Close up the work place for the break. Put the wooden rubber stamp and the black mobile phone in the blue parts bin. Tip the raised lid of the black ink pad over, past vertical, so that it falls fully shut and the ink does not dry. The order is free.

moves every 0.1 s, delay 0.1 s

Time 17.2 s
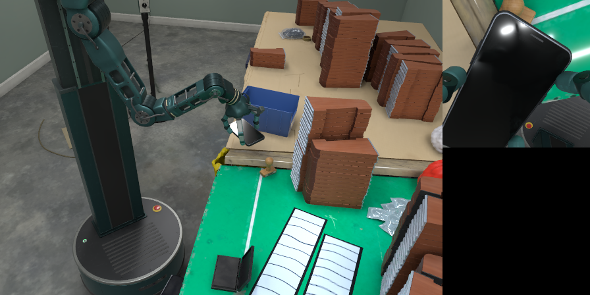C538 R521696533520598503418518446093t500439652i544525652m456526652e436673525

R524475553498481500500i489482497m506488499
R525478554498481502500i489482497m506487498
R525481555497482504500i489482497m506487498
R526485556496482506500i489483497m506487498
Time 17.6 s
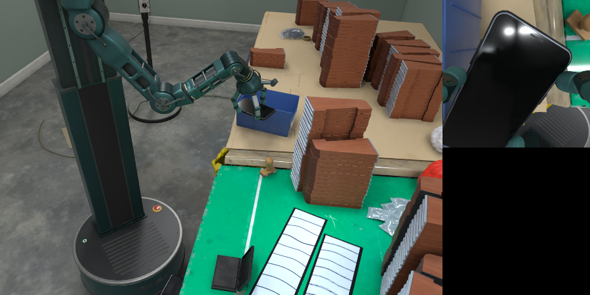C538 R532687557515599504436513424093t500439652i544525652m456526652e453662534

R524490552495483507500i489483497m505487499
R521495546496485507500i489483497m505486499
R518500540496487506500t501521499i489483497m505486499
R514504530497490505500t501521499i489483497m504486499
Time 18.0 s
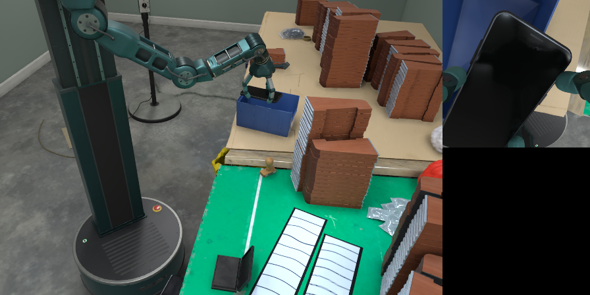C538 R541685578504600498455500411093t500439652i544525652m456526652e468642546

R510509522498493503500t501521499i489483497m504486499
R507510515498495502500t501521499i489483497m504486499
R504506508t501521499i489483497m504486499
Rt501521499i489483497m504486499
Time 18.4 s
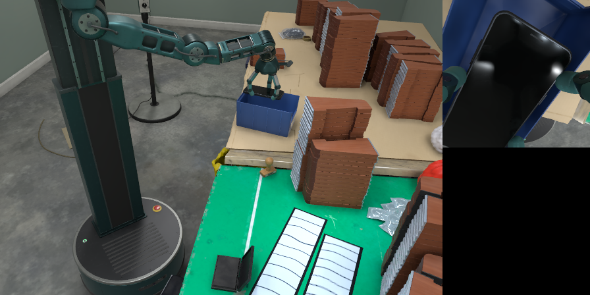C538 R544688585500600495462495407093t500439652i544525652m456526652e474628552

Rt501521499i488483497m504486499
Rt501521499i488483497m504486499
Rt501521499i488483497m504486499
Rt501521499i488483497m504486499
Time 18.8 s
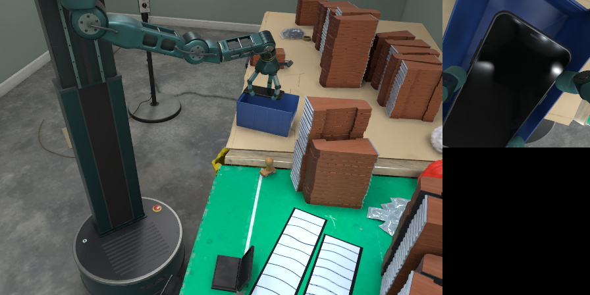C538 R544689585500600495462495408093t500439652i544525652m456526652e474628551

R500501500t501521499i488483497m504486499
R500506500t501521499i488483497m504486499e501503500
R500513500t501521499i488483497m504486499e501511500
R500519500t501521499i488483497m504486499e501517500
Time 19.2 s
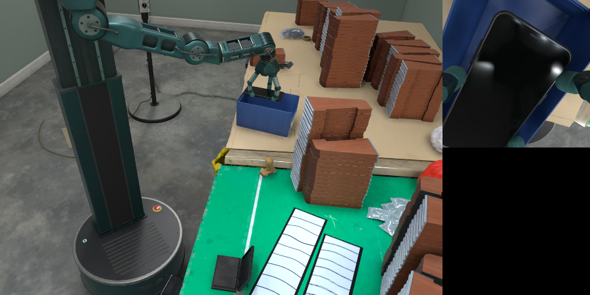C538 R544692585500600495462495408093t500439652i544525652m456526652e474630551

R500522500t501521499i488483497m504486499e501518500
R500520500t501521499i488483497m504486499e501517500
R499517500t501521499i488483497m503486499e501517500
R500515500t501521499i488483497m503486499e501516500
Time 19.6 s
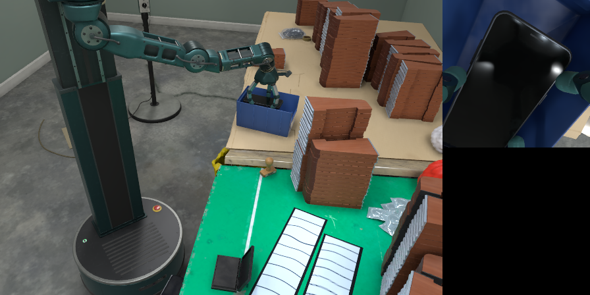C538 R544701585500600495462495408093t500439652i544525652m455526652e474638551

R499515499t501521499i488483497m503486499e501517500
R500513500t501521499i488483497m503486499e501516500
R500516500t501521499i488483497m503486499e501516500
R500515500t501521499i488483497m503486499e501516500
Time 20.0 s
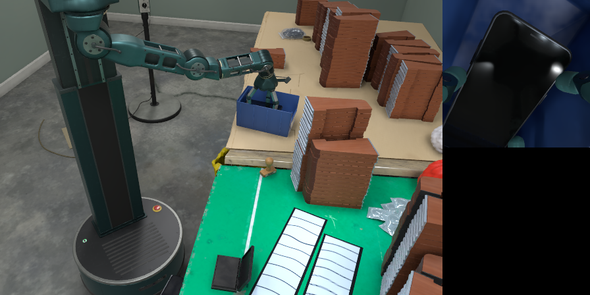C538 R544708585500600495462495408093t500439652i544525652m455526652e474645551

R499514500t501521499i488483497m503486499e501517500
R500514500t501521499i487483497m503486499e501516500
R499516500t501521499i487483497m503486499e501517500
R500515500t501521499i487483497m503486499e501516500
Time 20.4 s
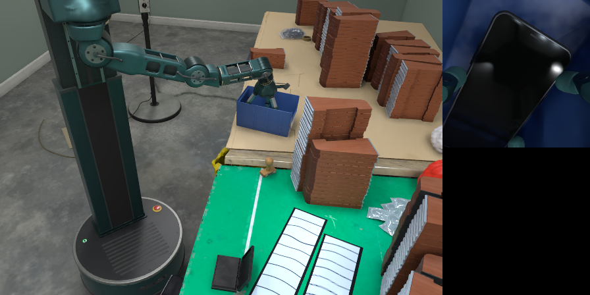C538 R544715585500600495462495408093t500439652i544525652m455526652e474652551

R500516500t501521499i487483497m503486499e501516500
R500516500t501521499i487483497m503486499e501516500
R500514499t501521499i487483497m503486499e501517500
R500509499t501521499i487483497m503486499e500518500
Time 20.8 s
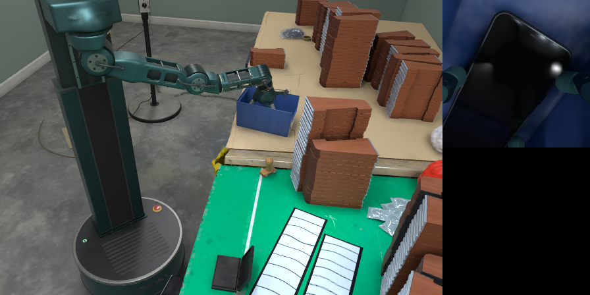C538 R544723585500600495462495408093t500439652i544525652m455526652e474659551

R499504500t501521499i487483497m503486499e501513500
R499500500t501521499i487483497m503486499e502504500
Rt501521499i487483497m503486499e501500500
R499500500500500500500t501521499i487483497m503486499
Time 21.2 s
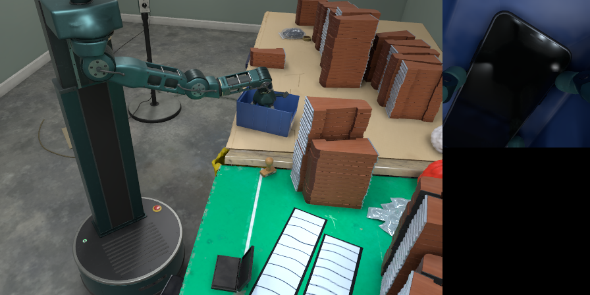C538 R544724585500600495462496408093t500439652i544525652m455526652e474662551

Rt501521499i487483497m503486499
Rt500491499i505503500m495503500
Rt500488498i508504500m492504500
Rt500486498i510506500m490506500
R500500500i505503500m496502500
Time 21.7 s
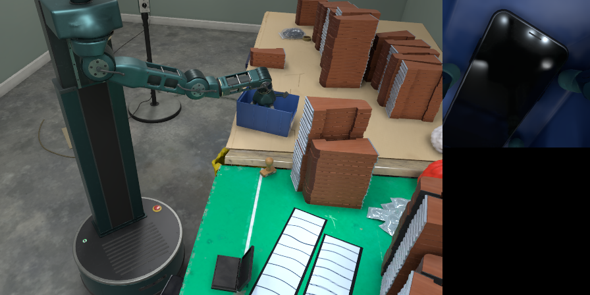C538 R544723585500600495462496408110t500428651i550529652m449530652e474663551

Rt500499501i499499500m502499500
Rt500505502i496498500
Rt500506502m504498500
Rt500506501
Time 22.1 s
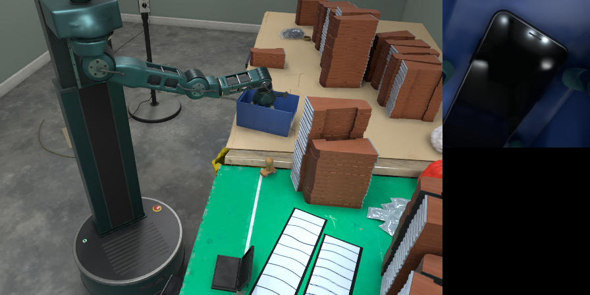C538 R544724585500600495462496408107t500429652i549528652m450529652e474662551

hold
hold
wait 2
R500496500
R500490500e501489500
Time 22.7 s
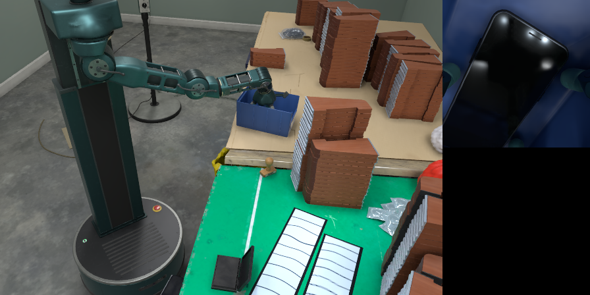C538 R544723585500600495462496408104t500432652i549528652m452528652e474662551

R500483500e501479500
R500477500e500476500
R499474500e500479500
R499473500e500479500
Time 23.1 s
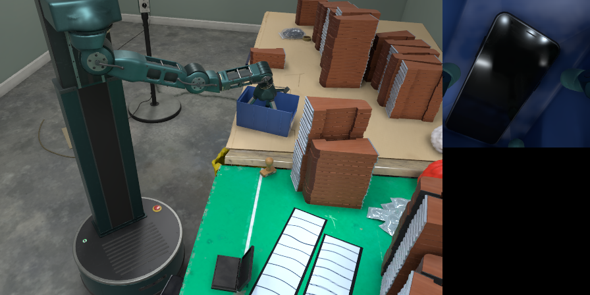C538 R544715585500600495462496408104t500432652i549528652m452528652e474653551

R499475499e500478500
R500478500e501477500
R500478500e501477500
R500477500e500477500
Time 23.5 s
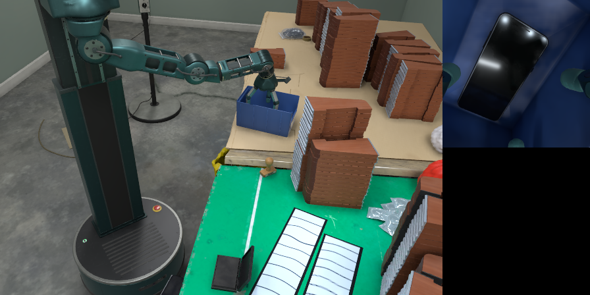C538 R544704585500600495462495408104t500432652i549528652m452528652e474643551

R500478500e500477500
R500479500e500477500
R500477500e500477500
R500479500e500477500
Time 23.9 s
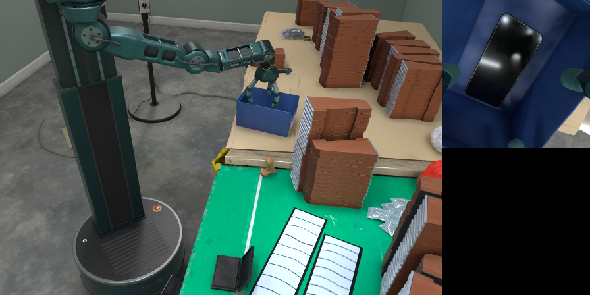C538 R544694585500600495462496408104t500432652i549528652m452528652e474633551

R500485500e500478500
R499491500e501487500
hold
R500500499
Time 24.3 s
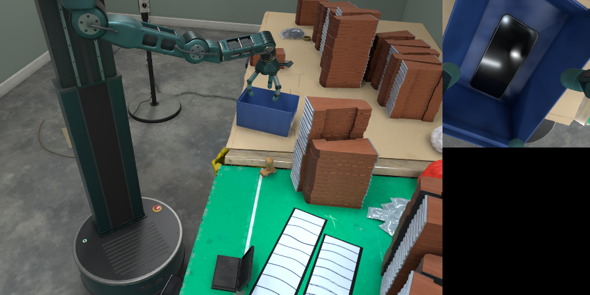C538 R544689585500600495462496408104t500432652i549528652m452528652e474627551

hold
hold
hold
R499497484500502499500t500508500i496497500m505497500
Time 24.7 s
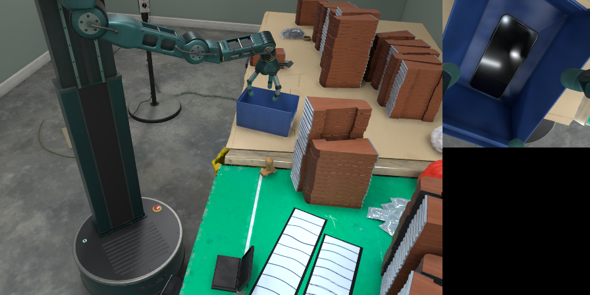C538 R544689585500600495462496408104t500432652i549528652m452528652e474628551

R497494468501504498500t500514500i491495500m510494500
R495494456502506496500t500515500i490494500m511494500
R493492448503509493500t500511500i490494500m509495500
R491492442503511491500t500508500i496498500m504498500
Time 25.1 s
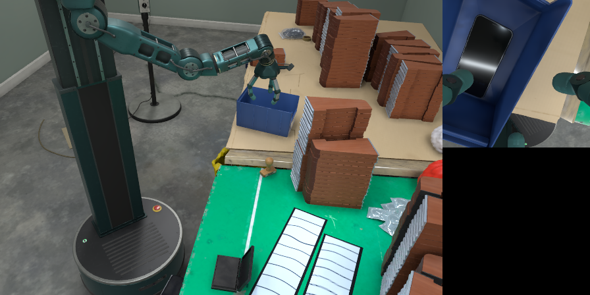C538 R542686568507600498454501411078t500448652i539523652m462522652e467645541

R490492440503514490500t500509500i496498500m503498500
R490493440504516490500t500501500
R491493440503516491500t500505499i491495498m509495498
R491493440503517492500t500504500i499499500m501500500
